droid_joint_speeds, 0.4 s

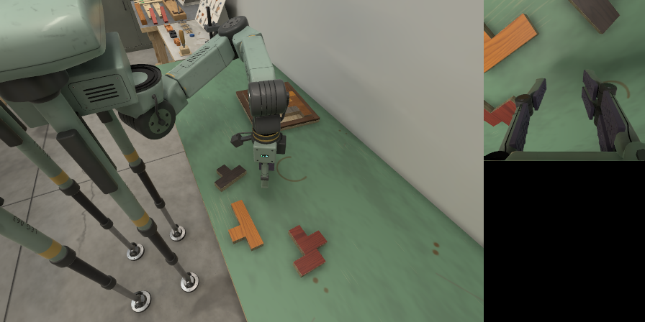R joints -29 104 75 135 73 90 104, 478 -220 93, 5 -2 -100, 52 85 0, 52. Torso joints 561. Base. Camera 270 -562 598, 24 62 -75, 92 -39 -2

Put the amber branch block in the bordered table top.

[0.59, -0.03, 0.06, -0.15, 0.02, 0.04, 0.69, 0.56, 0.000, 0.000, 0.000, 0.000]
